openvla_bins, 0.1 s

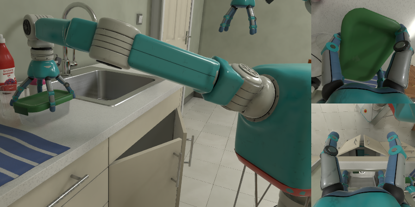R 298 -266 928, -6 94 33, -93 6 -35, 126, tips 0 -73 123, 72 0 123, 0 72 123, -72 0 123. L -330 -8 778, -6 95 32, 79 -15 60, 126, tips 0 83 117, 61 0 125, 0 -88 114, -59 0 127. Camera 1238, 6 -94 -33

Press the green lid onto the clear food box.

128 128 128 128 128 128 255 128 128 128 128 128 128 128 128 128 128 128 128 128 128 128 128 128 128 255 128 128 128 128 128 128 128 128 128 128 128 128
